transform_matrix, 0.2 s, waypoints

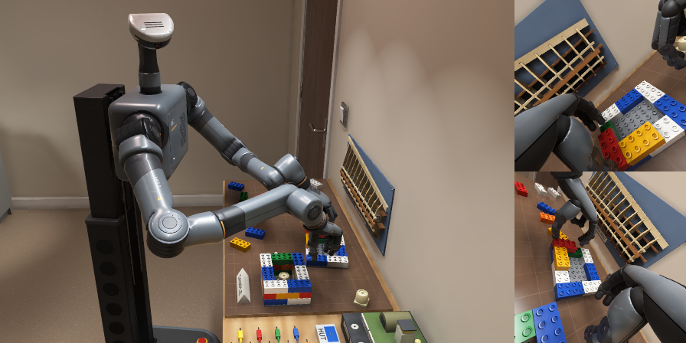R 588 -202 104, -1 0 -100, 71 70 -1, 42, tips 17 17 124, 26 76 124, 6 76 125, -13 40 66. L 585 -4 86, 1 -1 -100, -100 -1 -1, 57, tips 17 -9 123, 27 -83 125, 6 -83 124, -13 -40 66. Base. Camera 478 -1283 825, -7 91 -40, 100 8 2
right matrix: -0.703 0.711 -0.007 0.588 0.711 0.703 0.000 -0.202 0.005 -0.005 -1.000 0.104; gripper: 0.042; thumb: 0.017 0.017 0.124; index: 0.026 0.076 0.124; middle: 0.006 0.076 0.125; ring: -0.013 0.040 0.066
left matrix: 0.013 -1.000 0.005 0.585 -1.000 -0.013 -0.006 -0.004 0.006 -0.005 -1.000 0.086; gripper: 0.057; thumb: 0.017 -0.009 0.123; index: 0.027 -0.083 0.125; middle: 0.006 -0.083 0.124; ring: -0.013 -0.040 0.066
base: 0.000 0.000 0.000

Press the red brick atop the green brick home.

right matrix: -0.703 0.711 -0.007 0.589 0.711 0.703 0.000 -0.202 0.005 -0.005 -1.000 0.104; index: 0.027 0.076 0.124
left matrix: 0.012 -1.000 0.005 0.594 -1.000 -0.012 -0.005 -0.004 0.005 -0.005 -1.000 0.087; gripper: 0.048; thumb: 0.017 -0.014 0.123; index: 0.027 -0.078 0.125; middle: 0.006 -0.078 0.124; ring: -0.013 -0.040 0.067
